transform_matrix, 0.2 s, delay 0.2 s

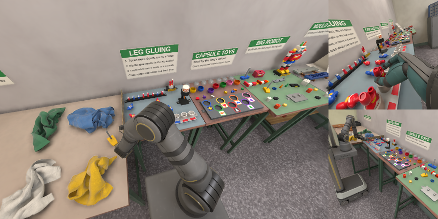R 468 143 856, 91 -3 -40, 0 -100 8, 11, tips 13 23 105, 13 56 105, 6 37 56. Base. Head -15 48. Camera 16 139 1442, 65 -17 -74, -26 -97 0
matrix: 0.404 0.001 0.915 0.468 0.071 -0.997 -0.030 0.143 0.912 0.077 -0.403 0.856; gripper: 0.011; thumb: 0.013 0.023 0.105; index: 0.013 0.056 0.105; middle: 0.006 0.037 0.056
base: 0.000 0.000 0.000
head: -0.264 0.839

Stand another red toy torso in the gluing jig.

matrix: 0.406 0.001 0.914 0.468 0.089 -0.995 -0.038 0.142 0.909 0.097 -0.405 0.844; gripper: 0.000; thumb: 0.013 0.027 0.104; index: 0.013 0.052 0.104
